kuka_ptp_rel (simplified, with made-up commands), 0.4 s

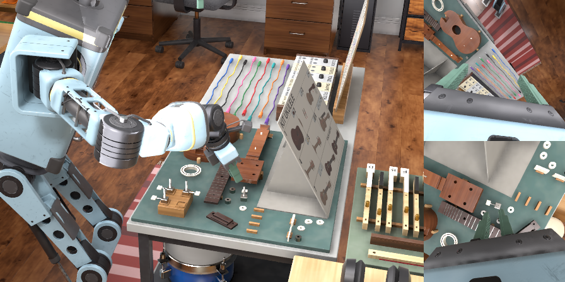R joints 109 58 -101 116 -114 58 41, 510 -235 895, 37 18 -91, 43 -90 -1, 20. L joints 151 58 -90 114 123 -110 87, 366 282 1211, 0 0 -100, -42 91 0, 110. Torso joints 438. Base. Camera 494 -1782 1878, -3 87 -49, 100 4 1

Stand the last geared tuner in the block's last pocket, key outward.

R: PTP_REL {A1 -1.59, A2 -3.23, A3 0.07, A4 -3.63, A5 -2.79, A6 0.52, A7 6.15}
L: PTP_REL {A1 -0.15, A2 0.03, A3 -0.09, A4 0.05, A5 -0.10, A6 0.10, A7 -0.05}
